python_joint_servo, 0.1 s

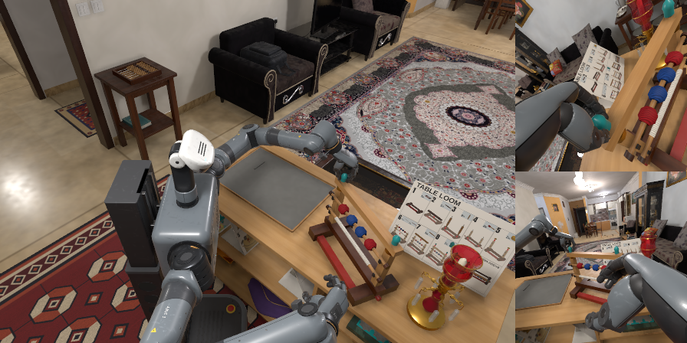R joints 106 122 -94 121 163 -58 -9, 428 -251 380, -24 72 -66, 88 45 17, 55, tips 17 11 124, 27 82 124, 6 83 124, -13 40 66. L joints 53 72 -29 113 69 -82 38, 608 247 331, 2 0 -100, -99 17 -2, 10, tips 15 -32 122, 25 -61 125, 6 -57 123, -14 -42 56. Torso joints 571. Base. Camera 243 -727 1223, 2 75 -66, 100 -1 2
right.servo_j([1.854, 2.135, -1.641, 2.105, 2.852, -1.007, -0.155])
right.gripper.move(0.055)
right.move_thumb(0.017, 0.011, 0.124)
right.move_index(0.027, 0.082, 0.124)
right.move_middle(0.006, 0.083, 0.124)
right.move_ring(-0.013, 0.040, 0.066)
left.servo_j([0.921, 1.252, -0.498, 1.977, 1.208, -1.432, 0.662])
left.gripper.move(0.010)
left.move_thumb(0.015, -0.032, 0.122)
left.move_index(0.025, -0.061, 0.125)
left.move_middle(0.006, -0.057, 0.123)
left.move_ring(-0.014, -0.042, 0.056)
torso.move(0.571)
base.move(0.000, 0.000, 0.000)

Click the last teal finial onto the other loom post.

right.servo_j([1.854, 2.124, -1.642, 2.098, 2.850, -1.005, -0.152])
right.move_thumb(0.016, 0.011, 0.124)
right.move_index(0.027, 0.083, 0.124)
right.move_ring(-0.013, 0.040, 0.067)
left.servo_j([0.907, 1.244, -0.513, 1.971, 1.198, -1.421, 0.657])
left.gripper.move(0.000)
left.move_thumb(0.020, -0.057, 0.113)
left.move_index(0.024, -0.046, 0.119)
left.move_middle(0.006, -0.049, 0.120)
left.move_ring(-0.013, -0.042, 0.056)
